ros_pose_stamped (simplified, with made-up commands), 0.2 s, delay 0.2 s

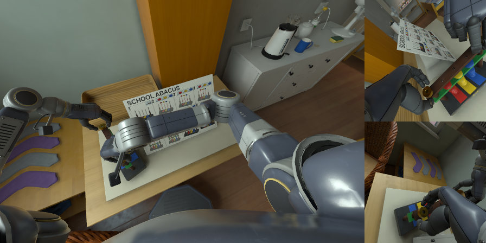R 295 179 190, 0 -2 -100, 33 94 -1, 34, tips 15 22 124, 24 71 125, 6 71 125, -9 39 60, -22 40 54. L 459 270 190, 0 1 -100, -29 96 1, 33, tips 16 -22 124, 24 -70 125, 6 -71 125, -10 -41 60, -22 -39 56. Base. Head -11 57. Camera 102 -12 689, 53 -11 -84, -20 -98 0
right_pose: {position: {x: 0.2945, y: 0.1793, z: 0.1897}, orientation: {x: 0.168, y: 0.986, z: -0.007, w: 0.003}}
right_gripper: {position: 0.0336}
right_thumb: {thumb_x: 0.0154, thumb_y: 0.0222, thumb_z: 0.1244}
right_index: {index_x: 0.0243, index_y: 0.0708, index_z: 0.1255}
right_middle: {middle_x: 0.0059, middle_y: 0.0709, middle_z: 0.1254}
right_ring: {ring_x: -0.0091, ring_y: 0.0391, ring_z: 0.0600}
right_little: {little_x: -0.0215, little_y: 0.0399, little_z: 0.0544}
left_pose: {position: {x: 0.4594, y: 0.2701, z: 0.1905}, orientation: {x: -0.144, y: 0.990, z: 0.003, w: 0.001}}
left_gripper: {position: 0.0333}
left_thumb: {thumb_x: 0.0157, thumb_y: -0.0219, thumb_z: 0.1242}
left_index: {index_x: 0.0237, index_y: -0.0697, index_z: 0.1247}
left_middle: {middle_x: 0.0065, middle_y: -0.0708, middle_z: 0.1252}
left_ring: {ring_x: -0.0097, ring_y: -0.0408, ring_z: 0.0603}
left_little: {little_x: -0.0218, little_y: -0.0388, little_z: 0.0560}
base: {forward: 0.0000, left: 0.0000, turn_left: 0.000}
head: {pan: -0.199, tilt: 1.001}

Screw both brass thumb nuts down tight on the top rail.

right_pose: {position: {x: 0.2948, y: 0.1794, z: 0.1909}, orientation: {x: -0.175, y: 0.985, z: -0.001, w: 0.000}}
right_gripper: {position: 0.0347}
right_thumb: {thumb_x: 0.0152, thumb_y: 0.0222, thumb_z: 0.1244}
right_index: {index_x: 0.0243, index_y: 0.0712, index_z: 0.1255}
right_middle: {middle_x: 0.0059, middle_y: 0.0714, middle_z: 0.1253}
right_ring: {ring_x: -0.0098, ring_y: 0.0396, ring_z: 0.0648}
right_little: {little_x: -0.0215, little_y: 0.0400, little_z: 0.0572}
left_pose: {position: {x: 0.4593, y: 0.2694, z: 0.1910}, orientation: {x: -0.469, y: 0.883, z: 0.004, w: -0.001}}
left_gripper: {position: 0.0340}
left_thumb: {thumb_x: 0.0148, thumb_y: -0.0223, thumb_z: 0.1242}
left_index: {index_x: 0.0237, index_y: -0.0712, index_z: 0.1252}
left_middle: {middle_x: 0.0064, middle_y: -0.0712, middle_z: 0.1252}
left_ring: {ring_x: -0.0097, ring_y: -0.0412, ring_z: 0.0649}
left_little: {little_x: -0.0209, little_y: -0.0387, little_z: 0.0595}
head: {pan: -0.202, tilt: 1.001}
